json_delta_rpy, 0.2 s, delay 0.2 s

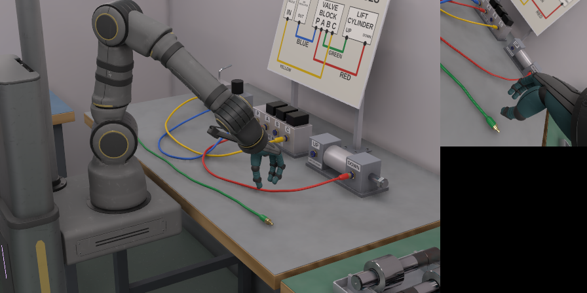R 327 -214 948, 1 1 -100, 98 19 1, 28, tips 12 19 105, 20 59 105, 5 59 105. Base. Camera -464 -1398 1617, 46 80 -38, 87 -50 -1

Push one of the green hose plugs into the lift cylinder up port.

{"arm": {"position": {"x": -1.9, "y": -2.4, "z": -0.5}, "rotation": {"roll": 0.0, "pitch": 0.1, "yaw": -0.6}, "grip": 0.35}}
